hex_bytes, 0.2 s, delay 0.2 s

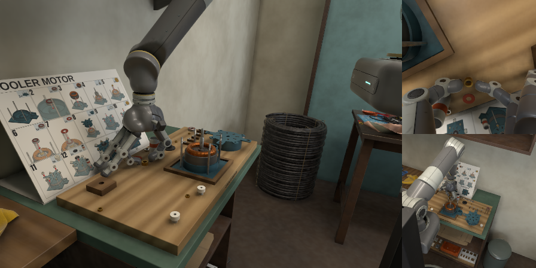R -145 344 695, 0 100 0, -81 0 -59, 23, tips 0 -24 158, 30 122 160, 0 22 160, -30 122 159. Camera 379, 2 34 94, 100 -6 0

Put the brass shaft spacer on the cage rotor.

800800800800800800EF180080C8018008008008007D7801800800800
